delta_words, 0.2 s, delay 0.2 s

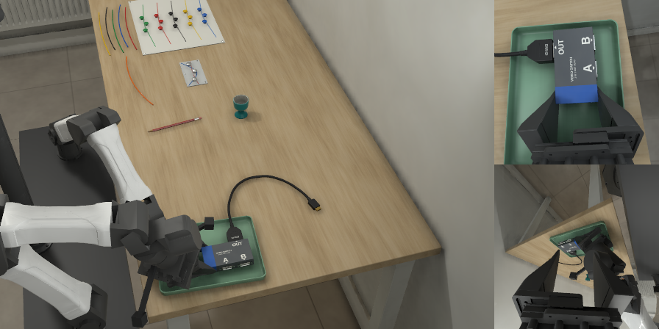R -154 1085 744, 24 86 45, -92 6 38, 60. L -94 1250 923, 52 84 15, 25 2 -97, 65. Camera 2068, 0 70 71, 100 0 0

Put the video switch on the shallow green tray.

R right 0 tipaway 0 close 1 L tipaway 0 open 10
